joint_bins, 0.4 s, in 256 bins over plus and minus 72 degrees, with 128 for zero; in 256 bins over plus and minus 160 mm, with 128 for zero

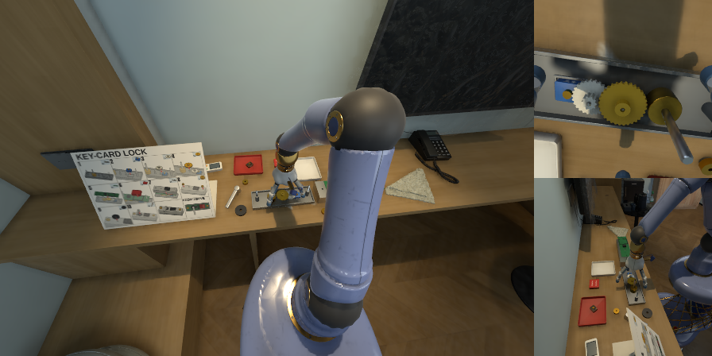R joints 10 23 15 119 -10 38 -56, 454 22 61, 2 -1 -100, 37 93 0, 142, tips 0 -82 147, 71 41 147, -71 41 147. Torso joints 433. Camera 15 142 701, 62 -8 -78, -12 -99 0

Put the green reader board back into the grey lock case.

131 123 129 126 131 135 123 210 128 140 128 116 122 128 139 122 128 128
